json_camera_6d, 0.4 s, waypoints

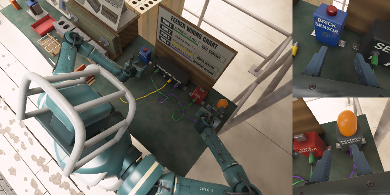R 347 71 963, 49 -25 83, 75 60 -26, 38. L -30 -207 1155, 43 -42 80, 85 48 -21, 52. Base. Camera 1071, 0 -40 -92
{"right": {"position": [0.347, 0.071, 0.963], "rotation": [0.437, -0.756, -0.488, 0.753, 0.604, -0.261], "gripper": 0.038}, "left": {"position": [-0.030, -0.207, 1.155], "rotation": [0.292, -0.772, -0.565, 0.854, 0.476, -0.209], "gripper": 0.052}, "base": [0.000, 0.000, 0.000]}

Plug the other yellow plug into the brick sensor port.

{"right": {"position": [0.347, 0.071, 0.962], "rotation": [0.437, -0.756, -0.488, 0.753, 0.604, -0.262], "gripper": 0.038}, "left": {"position": [-0.127, -0.260, 1.201], "rotation": [0.246, -0.794, -0.556, 0.898, 0.403, -0.178], "gripper": 0.052}, "base": [0.000, 0.000, 0.000]}
